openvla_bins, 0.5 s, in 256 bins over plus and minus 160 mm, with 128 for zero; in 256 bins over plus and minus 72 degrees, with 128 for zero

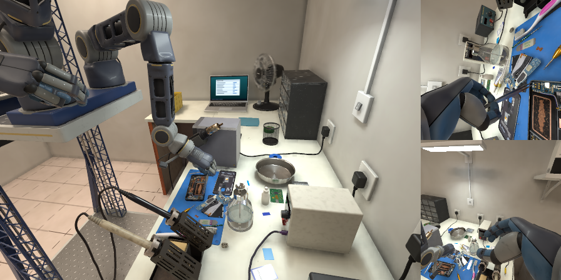R -225 -70 328, 31 30 90, 94 0 -33, 24, tips 13 21 105, 20 58 105, 5 58 105, -9 34 55. L -3 124 726, 34 65 67, -82 -14 55, 0, tips 15 -31 91, 16 -44 92, 6 -36 59, -9 -34 53. Camera 516, -6 -89 -45

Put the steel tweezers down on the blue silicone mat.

128 128 128 128 128 128 76 128 128 128 128 128 128 128 128 128 128 128 128 128 130 129 128 128 128 0 128 128 128 128 128 128 128 128 128 128 128 128
